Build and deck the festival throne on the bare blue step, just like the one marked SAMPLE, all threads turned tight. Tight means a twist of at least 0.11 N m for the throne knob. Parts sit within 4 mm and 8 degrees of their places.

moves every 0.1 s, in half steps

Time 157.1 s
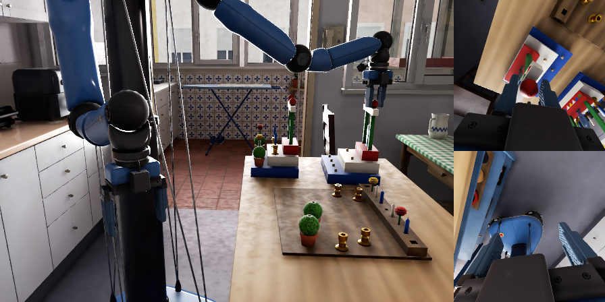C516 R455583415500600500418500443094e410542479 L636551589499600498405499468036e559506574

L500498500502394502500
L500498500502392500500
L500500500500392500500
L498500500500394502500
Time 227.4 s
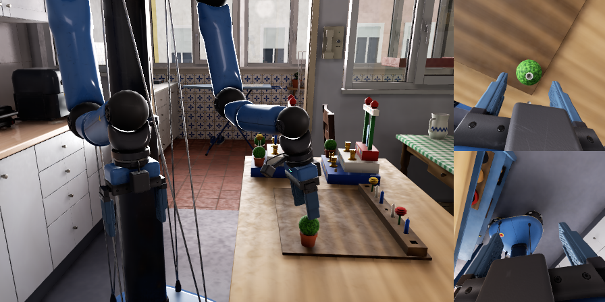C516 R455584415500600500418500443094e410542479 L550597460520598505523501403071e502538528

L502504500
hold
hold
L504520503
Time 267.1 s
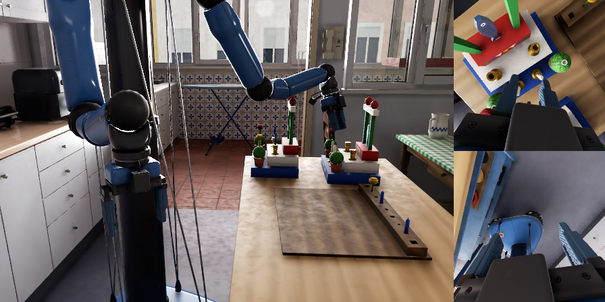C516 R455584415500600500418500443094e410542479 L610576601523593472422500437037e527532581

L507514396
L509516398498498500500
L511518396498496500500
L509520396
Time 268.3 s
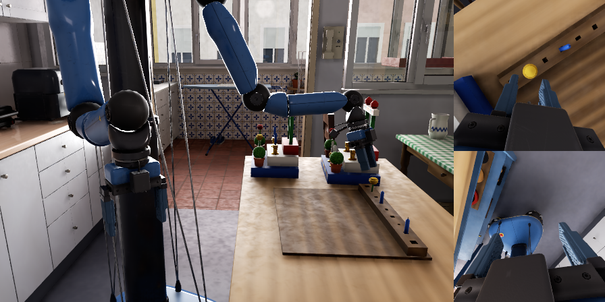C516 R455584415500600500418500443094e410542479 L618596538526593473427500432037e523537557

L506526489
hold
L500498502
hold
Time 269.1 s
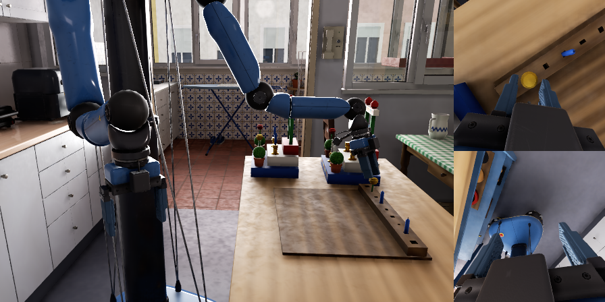C516 R455583415500600500418500443094e410542479 L621602536526593473427500432037e526536556

L508530491
L507522495
L505514497
hold
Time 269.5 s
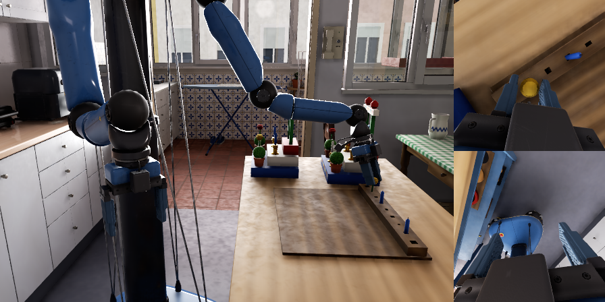C516 R455583415500600500418500443094e410542479 L622606535526593473427500432037e529534556

hold
L500500500
L500500500500500500497
hold
hold
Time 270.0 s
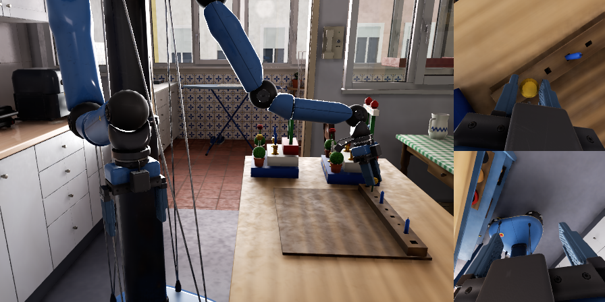C516 R455583415500600500418500443094e410542479 L622606535526593473427500432037e529534556

hold
L500500500500500500496
hold
L500498500500500500497
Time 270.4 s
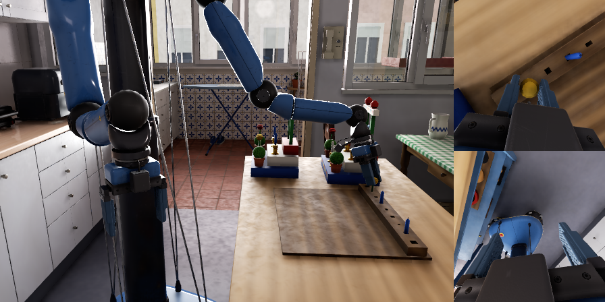C516 R455583415500600500418500443094e410542479 L622606535526593473427500432030e529534556

hold
L500500500500500500497
hold
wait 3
L498500500500500500497
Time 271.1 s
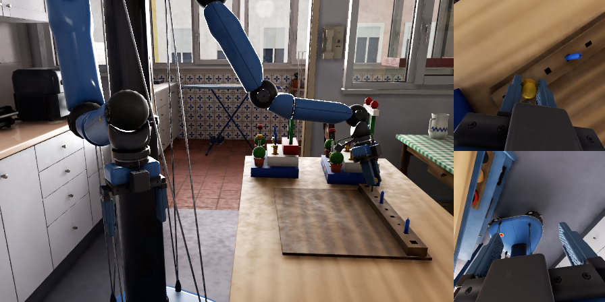C516 R455583415500600500418500443094e410542479 L622606535526593473427500432028e529534556

L498500500500500500496
L500500500500500500509
L500500500500500500497
L500500500500500500496
L500500500500500500509
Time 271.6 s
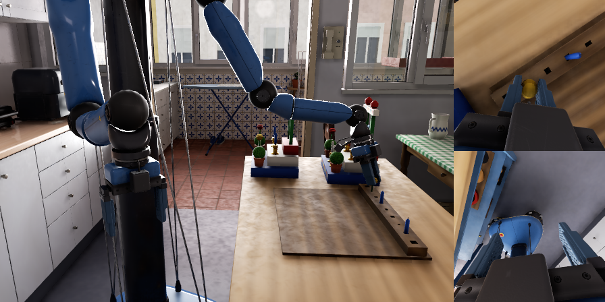C516 R455583415500600500418500443094e410542479 L622606535526593473427500432026e529534556

hold
hold
hold
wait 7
L500478502
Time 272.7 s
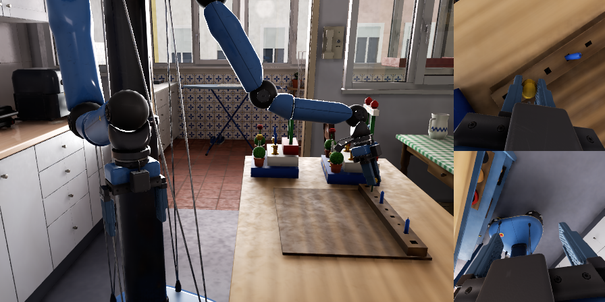C516 R455583415500600500418500443094e410542479 L622606535526593473427500432025e529534556

L500454502
L497440506500498502500
L494434511
L489432533500496500500
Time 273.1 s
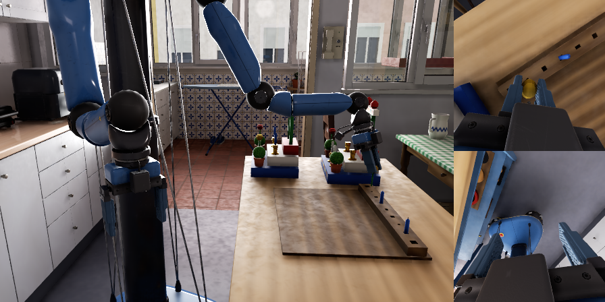C516 R455584415500600500418500443094e410542479 L622596536526593473428500431025e526535556

L481434554500492498500
L473440568500492500500
L469448578500492500500
L468456584498492500500
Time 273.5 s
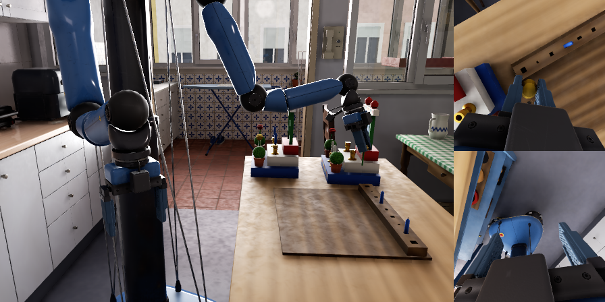C516 R455584415500600500418500443094e410542479 L616580550528592475432501427025e520538561

L468464586500494500500
L468468586500494500500
L468474586500492500500
L470484582500492500500
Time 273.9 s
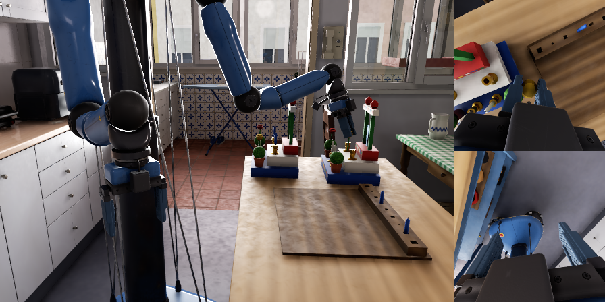C516 R455583415500600500418500443094e410542479 L608573570530592476436500423025e516540566

L475494569500494500500
L483510544
L491520521
L497516506
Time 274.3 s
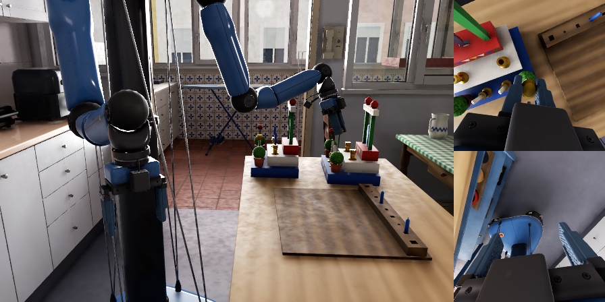C516 R455583415500600500418500443094e410542479 L604574580531592476438500421025e513540568

hold
hold
L500498500500498500500
L500498502
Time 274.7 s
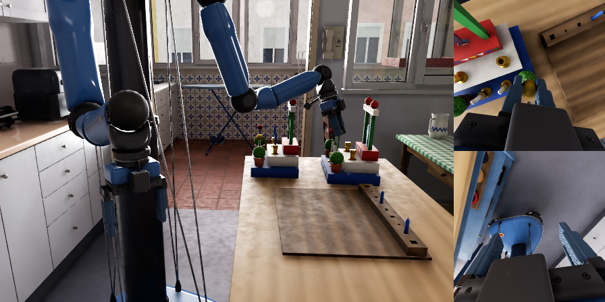C516 R455584415500600500418500443094e410542479 L604575580531592476438500421025e513540568

hold
hold
hold
L500508500
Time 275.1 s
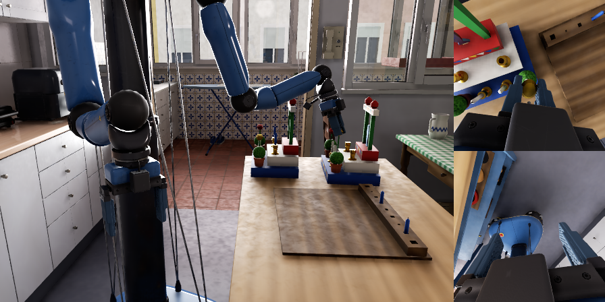C516 R455583415500600500418500443094e410542479 L604575580531592477439500421025e513540568

L498514500498500500500
L498516500
L500514502
L500516502
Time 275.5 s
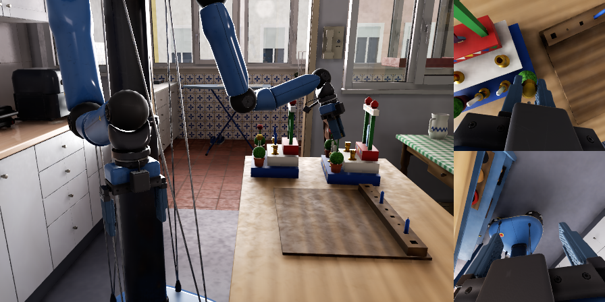C516 R455583415500600500418500443094e410542479 L604579581531592476439500421025e512540568

L500520500
L500524500
L500526500
L498518500
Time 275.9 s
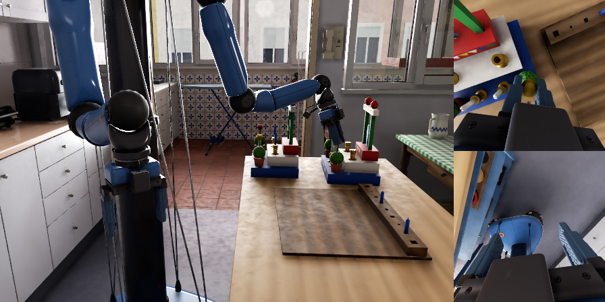C516 R455583415500600500418500443094e410542479 L604584581531592476439500421025e512541568

hold
hold
hold
L500500500500500500512
hold
